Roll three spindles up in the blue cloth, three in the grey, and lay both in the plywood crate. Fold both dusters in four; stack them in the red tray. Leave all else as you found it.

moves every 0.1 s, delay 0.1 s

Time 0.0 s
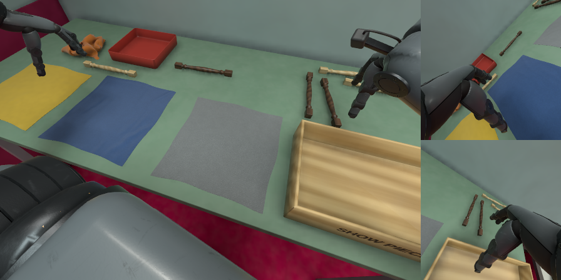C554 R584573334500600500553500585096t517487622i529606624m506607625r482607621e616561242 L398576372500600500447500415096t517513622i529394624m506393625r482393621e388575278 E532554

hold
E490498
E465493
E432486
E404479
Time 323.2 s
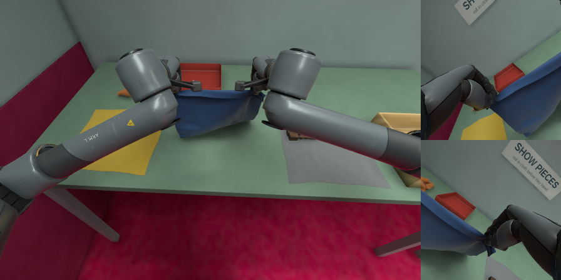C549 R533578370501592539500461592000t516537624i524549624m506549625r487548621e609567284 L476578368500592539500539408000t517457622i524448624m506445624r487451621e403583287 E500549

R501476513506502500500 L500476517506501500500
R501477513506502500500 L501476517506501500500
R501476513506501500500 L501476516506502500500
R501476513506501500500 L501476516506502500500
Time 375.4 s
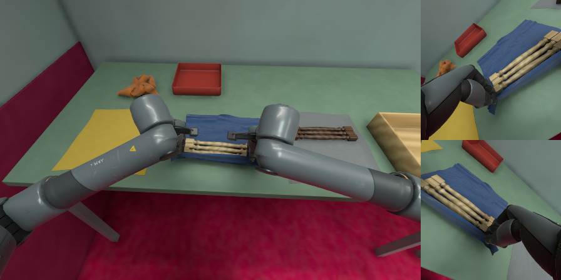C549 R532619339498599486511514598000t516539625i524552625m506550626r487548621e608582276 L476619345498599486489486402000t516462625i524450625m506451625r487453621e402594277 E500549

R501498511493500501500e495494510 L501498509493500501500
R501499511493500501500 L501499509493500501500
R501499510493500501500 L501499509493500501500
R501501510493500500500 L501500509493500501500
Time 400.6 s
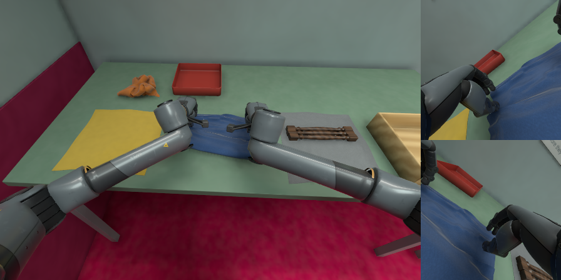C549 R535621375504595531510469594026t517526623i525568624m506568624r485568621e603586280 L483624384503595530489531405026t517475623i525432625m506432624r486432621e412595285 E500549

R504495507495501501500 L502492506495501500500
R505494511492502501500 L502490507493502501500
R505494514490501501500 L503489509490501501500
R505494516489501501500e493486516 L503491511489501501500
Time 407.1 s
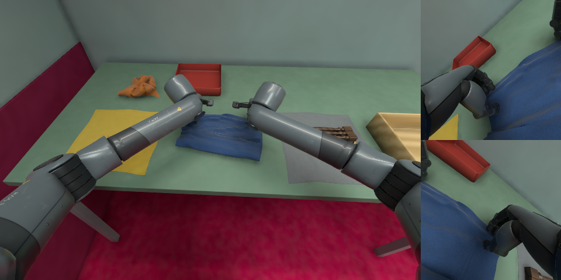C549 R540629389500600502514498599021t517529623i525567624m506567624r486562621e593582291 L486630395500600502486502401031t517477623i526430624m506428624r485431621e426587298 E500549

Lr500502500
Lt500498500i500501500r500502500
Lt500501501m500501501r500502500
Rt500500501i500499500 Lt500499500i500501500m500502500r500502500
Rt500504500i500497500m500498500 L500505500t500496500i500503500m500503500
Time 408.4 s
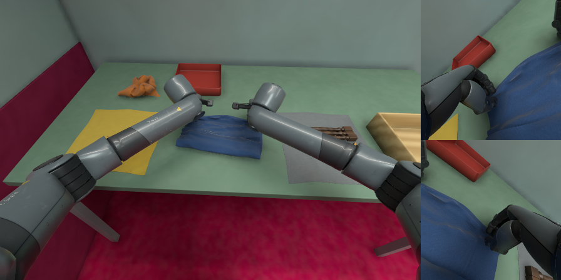C549 R540630388500600502514498599006t518538621i525560623m506562623r486560621e594583291 L486630395500600501486501401009t518463621i525440623m506436623r486439621e426587298 E500549

R501505499r500499500 L499505498t500498500i500502500r500502500
Rt500501500r500499500 L499506498i500502500m500501500r500502500
R500505498i500499500r500499500 Lt500498499i500502500m500501500r500502500
L499505499t500498499i500502500m500501500r500502500
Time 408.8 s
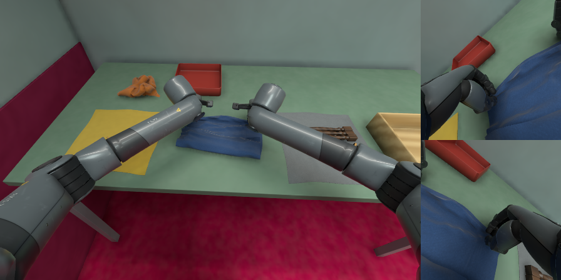C549 R540630388500600503514498599004t518539621i525559623m506561623r486558621e594583291 L486630394500600502486502401005t518462621i524442623m506439623r486442621e426587298 E500549

L499505499
R501505499m500499500r500499500 L499506498t500499500
R501505498i500499500
L499505498m500501500
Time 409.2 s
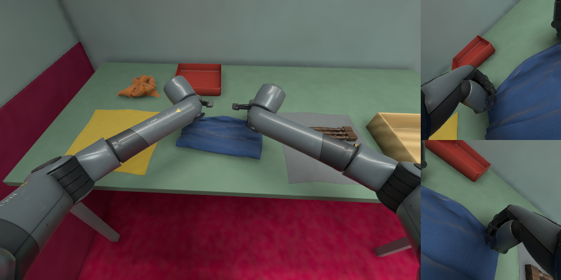C549 R540630387500600503514498599003t518540621i525559623m506560623r486558621e594583290 L486630394500600501486502401002t518460621i524444623m506440623r487443621e426588298 E500549

R500505498 Lt500499500i500501500m500501501r500501500
Rt500501500 L499505499
L498505499
R500505498 L498506498t500498500i500501500m500501500r500501500
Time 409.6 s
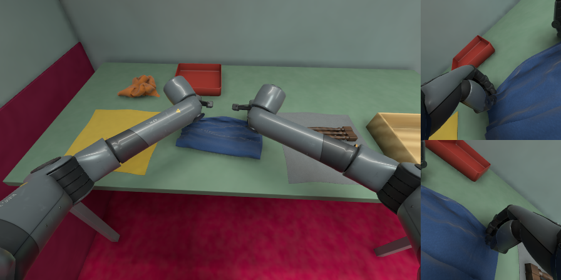C549 R540630387500600503514497599002t518540621i525558623m506560623r487557621e594583290 L486630393500600501486501401001t518460621i524444623m506441623r487444621e425588297 E500549

Ri500499500
Rr500499500 L499505499
R500505499 L499505499i500502500r500501500
R500505498m500499500 Lt500498499
L498506498m500501500
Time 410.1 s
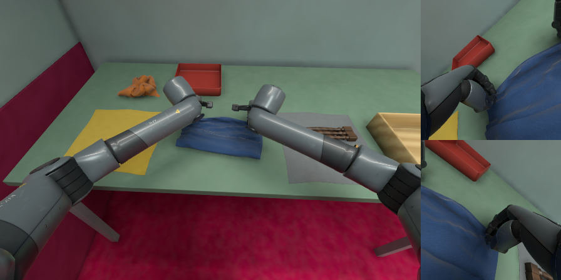C549 R540630386500600503514497599002t518541621i525558623m506560623r487556621e595583290 L486630393500600501486501401000t518459621i524444623m506442623r487445621e425588297 E500549

R501505498 Lt500497499i500502499r500501500
Rm500499501
R500505499 L499505499
R500505498t500501500i500499500 L499505498
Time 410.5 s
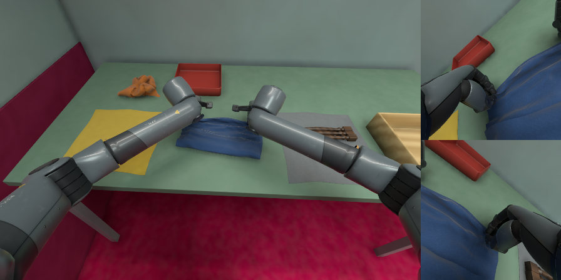C549 R540630385500600503514497599001t518541621i524558623m506558623r487556621e595583290 L486630392500600501486501401000t518459621i524445623m506442623r487446621e424588297 E500549

hold
R500506498i500498500r500499500 L499506498
hold
R500505498 L499505499
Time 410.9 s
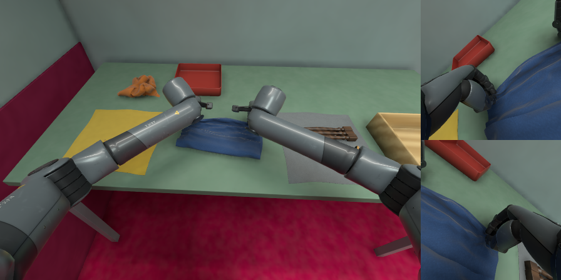C549 R540630385500600503514497599000t518541621i524557623m506558623r487556621e595583289 L485630391500600501486501401000t518459621i524444623m506442623r487446621e424588297 E500549

L498505499
R500505498t500502500m500499500
L499506498
Ri500498500r500499500 L499505498
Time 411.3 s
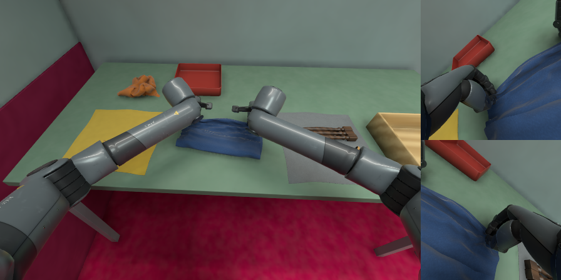C549 R540630384500600503514497599000t517541621i524557623m506557623r487555621e595583289 L485630391500600501486501401000t518459621i524444623m506442623r487446621e424589296 E500549

hold
Rt501502499m500499500r500499500
R500506499i500497499r500499500
hold
R500505499
Ri500498500
hold
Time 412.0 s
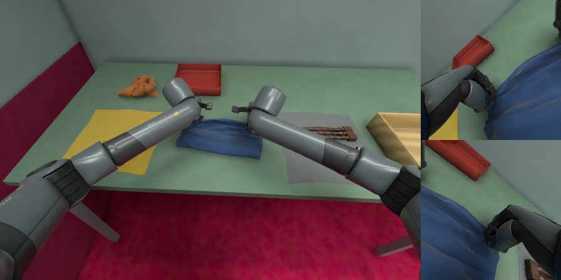C549 R540630384500600503514497599000t517541621i524556623m506556623r487554621e595584289 L485630391500600501486501401000t518459621i524444623m506442623r487446621e423589296 E500549

hold
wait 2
R500504500 L499504500
R500502499 L500502499
R499499498 L500498499501500500500
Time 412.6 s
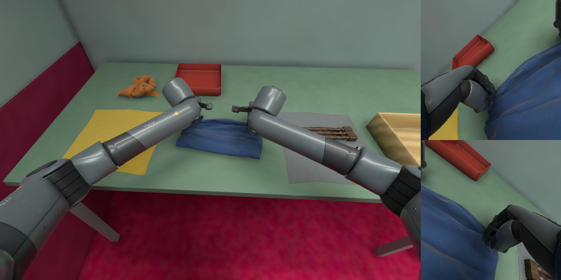C549 R540630384500600502514498599000t517541621i524556624m506556623r487554621e595583289 L485630391500600501486501401000t518459621i524444623m506442623r487446621e423589296 E500549

R498495497500500499500 L500494498502500500500
R497491496502501499500 L500490497503501500500
R497488494504501499500 L500488496504501500500
R498488493505501499500 L499488495505500499500
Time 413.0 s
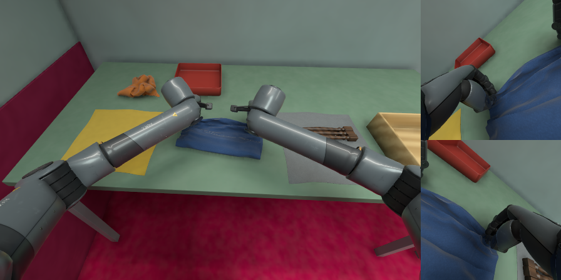C549 R539627382501600504515496599000t517541621i524556624m506556623r487554621e596583288 L485627389500600505485505401000t517459621i524444623m506442623r487446621e422589295 E500549

R498488493506501499500 L500488495506501499500
R498489492506500499500 L499489495506501499500
R498489491506500499500i500498499 L499490494505501499500
R498490491505501499500 L499490493505501499500
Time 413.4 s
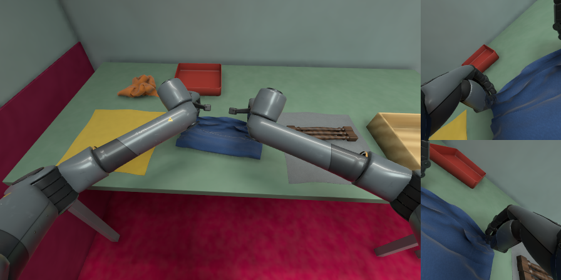C549 R538622379502599513515487598000t518541621i524556624m506556623r487554621e599583286 L485622387502599513484513402000t517459621i524444623m506442623r487446621e418590292 E500549

R498491490505501499500 L498490492506500499500
R498492490505501499500 L498492492506500499500
R498492489505501499500 L498492491505501499500
R498494488505501499500 L498494490505501499500
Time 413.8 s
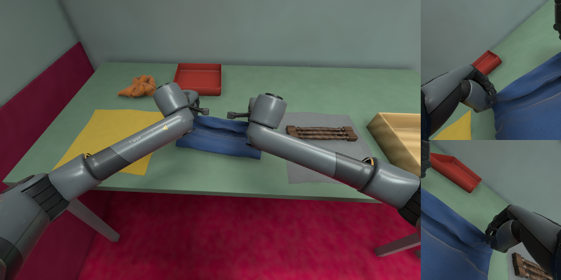C549 R537618375504598521517479596000t518541621i524556623m506556623r487554621e601584283 L485618384503598522484522404000t517459621i524444623m506442623r487446621e414592289 E500549

R497495488505500499500 L498494490505501499500
R497495488505500499500e505499495 L497495489505501500500
R497495487505501499500 L497495489505500500500
R498496487505501499500 L498496489504500499500
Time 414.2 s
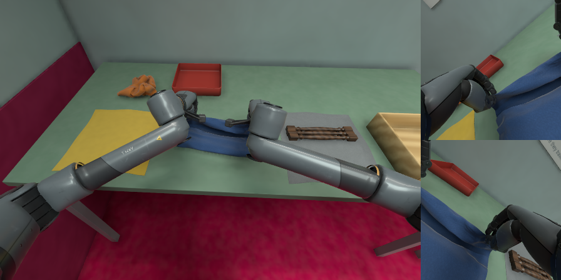C549 R536615370506596529517471594000t518541621i524556623m506556623r487554621e603585281 L484615380505596529482530406000t517459621i524444623m506442623r487446621e410594284 E500549

R497496487504501499500 L498497489504501499500
R497497487504501499500 L497497488505501499500e489502490
R497499487504501499500 L497498488504501499500
R497500488503501499500 L497499489503501499500
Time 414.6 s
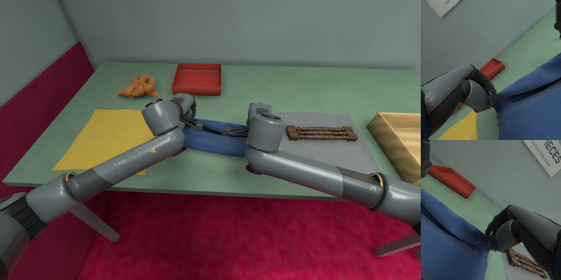C549 R535613364507593535518464592000t518541621i524556623m506556623r487554621e604586278 L483613375506593536482536409000t517459621i524444623m506442623r487446621e406595280 E500549

R497499489503500500500 L498499490503501499500
R499500492502500500500 L499500493
R500500496 L499501496501500500500
R500500499
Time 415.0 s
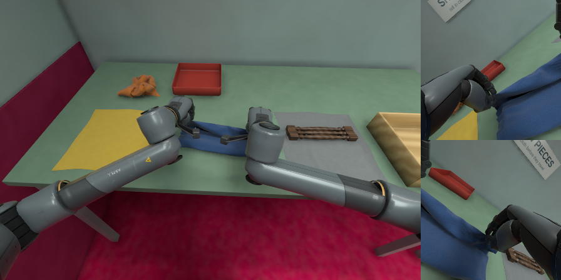C549 R534613361508592539518460590000t518541621i524556623m506556623r487554621e605587276 L482613371508592539482540410000t517459621i524444623m506442623r487446621e403596276 E500549

L500500500
hold
hold
R500500499501501500500 L500500499501500500500
R499499497 L500499498
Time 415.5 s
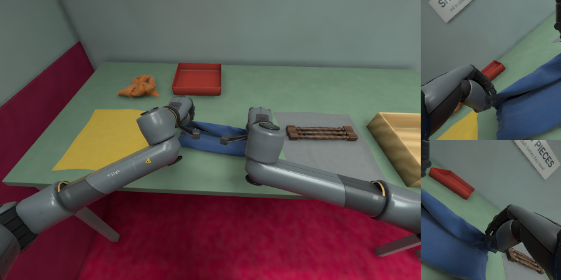C549 R534613360508592539518461590000t518541621i524556623m506556623r487554621e605587276 L482613371508592539482540410000t517459621i524444623m506442623r487446621e403596275 E500549

R499498495502500499500 L499498495502500500500
R499497493504500499500 L498496493503500499500
R498497491504500499500e502499497 L498496492504500499500
R498497491504500500500e502499497 L498496491504501499500
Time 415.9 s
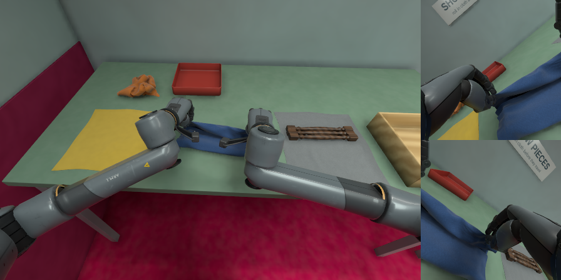C549 R534612358509590542519457588000t518541621i524556623m506556623r487554621e605588275 L482612369508590542482543411000t517459621i524444623m506442623r487446621e402597273 E500549

R498499491504500500500e502501496 L498499491503501499500
R498502490503500499500 L498501491503500500500
R498502491503500499500 L498502491503500500500
R498504491 L498504490502500499500
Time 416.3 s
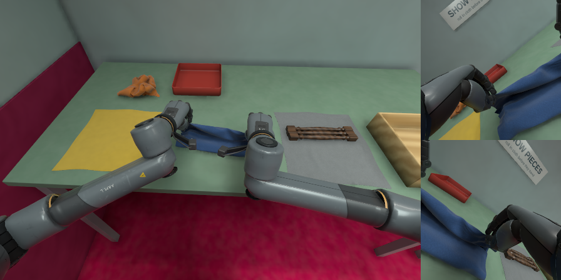C549 R533612355510588547518452586000t518541621i524556623m506556623r487554621e606588273 L481611366510588547482548414000t517459621i524444623m506442623r487446621e400599269 E500549

R498505490502501500500 L498504491502500499500
R499505490 L498505491502500500500
R499505491502500499500 L498506491502500500500
R498506492502499499500 L498506491502500500500
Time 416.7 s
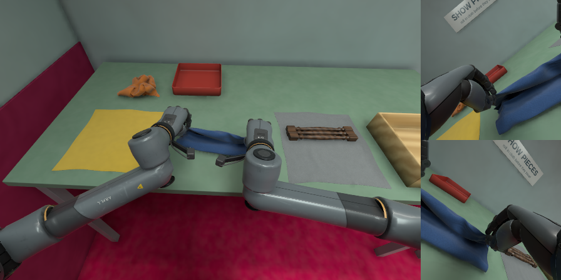C549 R532614351510586550519449584000t518541621i524556623m506556623r487554621e606590271 L480613362510586550482551416000t517459621i524444623m506442623r487446621e399600264 E500549

R498507492502500500500 L498507492502500500500
R498507492502500500500 L498507492502500499500
R498507492502500499500 L498508492502500499500
R498508492502500499500 L498507493e498502491
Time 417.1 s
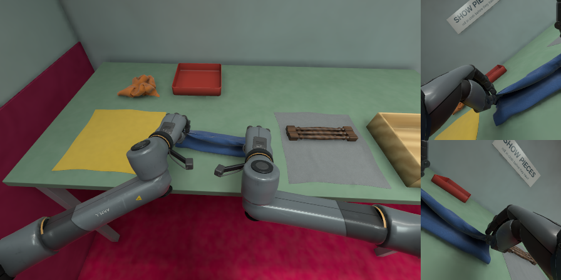C549 R531616347511584552518446583000t518541621i524556623m506556623r487554621e606592269 L479616358511585552482553417000t517459621i524444623m506442623r487446621e398602259 E500549

R499508493 L499508493502500500500e498501492
R499508493501500500500 L499508493
R499508494502500500500 L498509493501500500500
R499508494 L498509494501500499500
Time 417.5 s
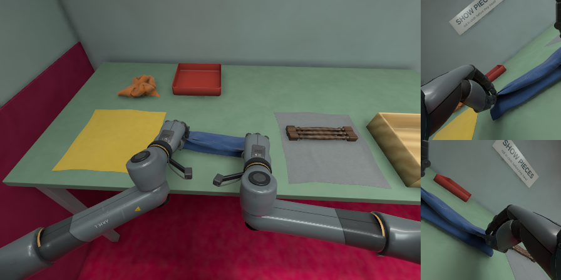C549 R531620344512583554517444581000t518541621i524556623m506556623r487554621e606594267 L479619355511583554482556419000t517459621i524444623m506442623r487446621e397603255 E500549

R498507494501500500500e500501500 L499508495501500499500
R499506496 L499506496501500500500
R500504498 L500505497501500500500
R500503498500500500500 L500503498
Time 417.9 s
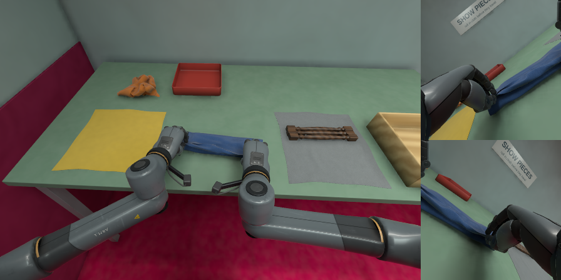C549 R530623342512582556517443580000t518541621i524556623m506556623r487554621e606594267 L478623353512582556483557420000t517459621i524444623m506442623r487446621e397605251 E500549

hold
hold
hold
R500499500499500500500t500501500i500499499m500501500r500501500 L500500500498500501500t501500500i500501500m500499500r500498500
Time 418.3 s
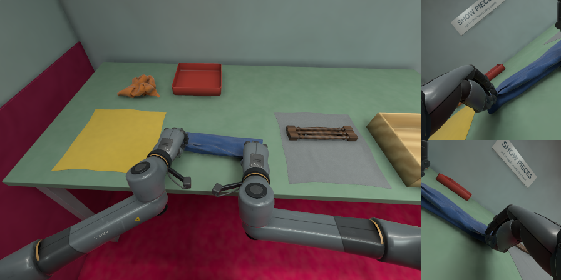C549 R530624341512582556517443580000t518541621i524556623m506556623r487554621e606595266 L478623352512582556483557420000t517459621i524444623m506442623r487446621e397605250 E500549

R500499499496500501500t500493502i500505501m500506501r499507501 L500500499496500501500t500507502i500495501m500495501r499492500
R500499499492500502500t499485502i501511501m500512501r499512500 L500499499493500501500t500515502i501488501m500490501r499486500
R500499500490500502500t499483502i501513501m500512501r499515500 L499498499490500502500t499516502i501487501m500489501r499490500
R501498502489500502500r499509500 L500498500488500503500r499491500
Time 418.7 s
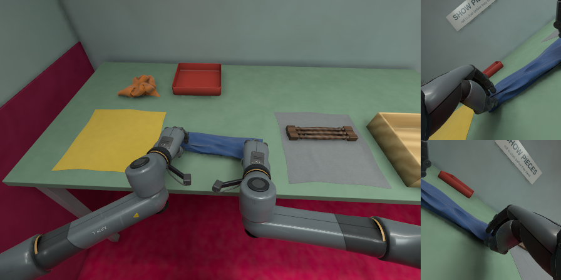C549 R530623341510586549518450585016t517532623i525563624m506565624r486563621e606594266 L478623352511586549482551416016t517468623i525436624m506435624r486436621e396604252 E500549

R501498503488499502500r500505500 L501497501488500503500
R501497504489499502500 L501497502489500502500t500502500
R501497505490500502500e500494507 L501497503490500502500
R502498505491500502500e500494507 L500498504491500502500
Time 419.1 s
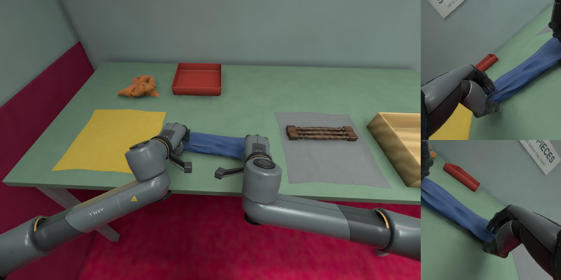C549 R530623342507594534519465592030t516524623i526570624m506570624r485570621e606593268 L478623352507594534481535408029t517476623i526430625m506430625r485430621e396600260 E500549

R501498505493500501500e500496505 L500498504493500502500
R501498503495500501500e499498504 L500498502495500501500
R501499502497500501500 L501498501497500501500
hold
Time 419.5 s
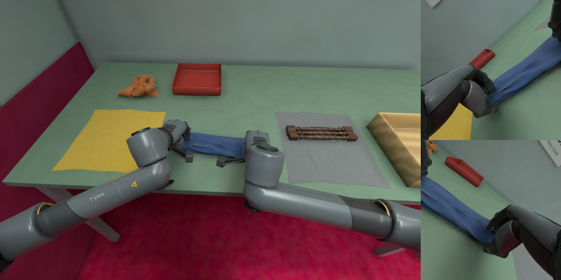C549 R531622343505597524520475595030t516523623i526570624m506570625r485570621e606591270 L478622353505597525480525405030t517476623i526430625m506430625r485430621e397598266 E500549

L500500500
hold
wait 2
L500500500499500500500
R500501500 L500501500
